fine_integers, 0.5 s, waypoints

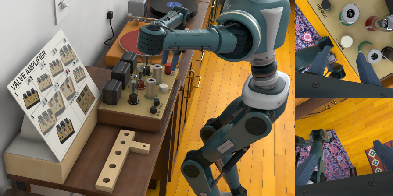R 243 -409 1072, 0 0 -100, 0 -100 0, 110. L 299 176 956, 9 14 -99, 83 -56 0, 51. Base. Camera -240 1680 1848, 32 -77 -55, -91 -41 4
24341,-40900,107220,31415,10,-8,11000,29873,17638,95572,-26982,-14376,-2270,5134,0,0,0

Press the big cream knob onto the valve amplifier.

24347,-40903,107241,31414,12,-4,11000,28578,17336,102162,-27682,-14711,30,5134,4,4,1
